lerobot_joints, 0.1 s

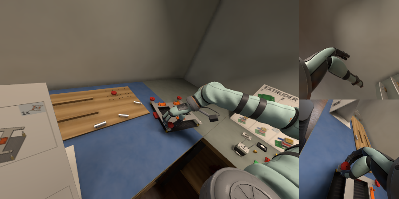R joints 101 140 -86 130 154 -65 -35, 368 -385 62, 0 0 -100, 61 79 0, 25, tips 12 19 104, 20 57 105, 5 57 105. L joints 90 121 -37 113 84 -57 66, 556 429 355, 69 13 -71, -70 -12 -70, 79, tips 12 7 104, 18 -85 106, 3 -85 105. Torso joints 92. Base. Head -42 20. Camera 250 -62 377, 54 -63 -56, -63 -74 23
{"right_j1.pos": 100.8, "right_j2.pos": 139.6, "right_j3.pos": -85.6, "right_j4.pos": 129.6, "right_j5.pos": 154.0, "right_j6.pos": -64.8, "right_j7.pos": -34.8, "right_grip.pos": 31, "right_thumb_x.pos": 12.3, "right_thumb_y.pos": 19.4, "right_thumb_z.pos": 104.2, "right_index_x.pos": 19.7, "right_index_y.pos": 56.6, "right_index_z.pos": 104.8, "right_middle_x.pos": 4.8, "right_middle_y.pos": 56.6, "right_middle_z.pos": 105.3, "left_j1.pos": 90.0, "left_j2.pos": 121.2, "left_j3.pos": -37.1, "left_j4.pos": 112.9, "left_j5.pos": 84.1, "left_j6.pos": -57.2, "left_j7.pos": 66.4, "left_grip.pos": 98, "left_thumb_x.pos": 12.4, "left_thumb_y.pos": 6.6, "left_thumb_z.pos": 104.4, "left_index_x.pos": 17.8, "left_index_y.pos": -85.1, "left_index_z.pos": 105.6, "left_middle_x.pos": 3.5, "left_middle_y.pos": -85.5, "left_middle_z.pos": 105.3, "t1.pos": 92.0, "forward.pos": 0.0, "left.pos": 0.0, "turn_left.pos": 0.0, "pan.pos": -41.9, "tilt.pos": 20.0}

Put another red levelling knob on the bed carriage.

{"right_j1.pos": 100.7, "right_j2.pos": 139.6, "right_j3.pos": -86.4, "right_j4.pos": 129.9, "right_j5.pos": 153.4, "right_j6.pos": -63.9, "right_j7.pos": -35.5, "right_grip.pos": 12, "right_thumb_x.pos": 12.2, "right_thumb_y.pos": 28.3, "right_thumb_z.pos": 102.3, "right_index_x.pos": 19.2, "right_index_y.pos": 53.6, "right_index_z.pos": 104.1, "right_middle_x.pos": 5.2, "right_middle_y.pos": 51.5, "right_middle_z.pos": 103.5, "left_j1.pos": 90.0, "left_j2.pos": 121.2, "left_j3.pos": -37.1, "left_j4.pos": 112.9, "left_j5.pos": 84.1, "left_j6.pos": -57.2, "left_j7.pos": 66.4, "left_grip.pos": 98, "left_thumb_x.pos": 12.4, "left_thumb_y.pos": 6.7, "left_thumb_z.pos": 104.6, "left_index_x.pos": 17.7, "left_index_y.pos": -84.7, "left_index_z.pos": 105.4, "left_middle_x.pos": 3.5, "left_middle_y.pos": -84.8, "left_middle_z.pos": 105.5, "t1.pos": 92.0, "forward.pos": 0.0, "left.pos": 0.0, "turn_left.pos": 0.0, "pan.pos": -41.9, "tilt.pos": 20.0}
